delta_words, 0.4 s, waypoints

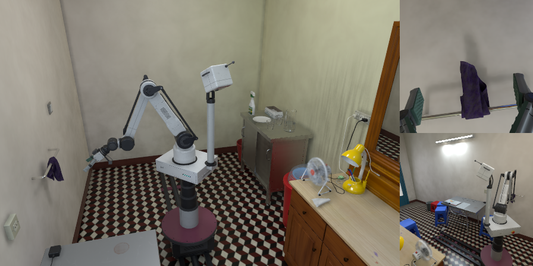R -815 989 1733, -79 58 -19, 24 0 -97, 126. Base. Camera 1923, -1 40 92, 100 1 0

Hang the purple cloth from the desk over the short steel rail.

R right 6 up 2 away 2 tipaway 0 B500500500
